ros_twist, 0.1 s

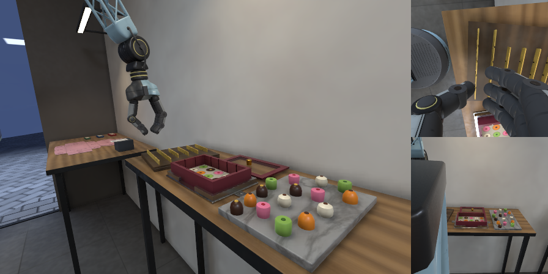R 579 14 137, 8 -3 -100, 96 -26 9, 14, tips 0 -20 176, 30 17 178, 0 17 178, -30 17 178. Camera 220 -690 232, 66 73 -18, 73 -68 -6

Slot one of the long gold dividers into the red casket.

twist: {linear: {x: 0.020, y: 0.055, z: -0.164}, angular: {x: 0.00, y: 0.00, z: 0.00}}
gripper: {position: 0.015}
thumb: {thumb_x: 0.000, thumb_y: 0.000, thumb_z: 0.000}
index: {index_x: 0.000, index_y: 0.000, index_z: 0.000}
middle: {middle_x: 0.000, middle_y: 0.000, middle_z: 0.000}
ring: {ring_x: 0.000, ring_y: 0.000, ring_z: 0.000}
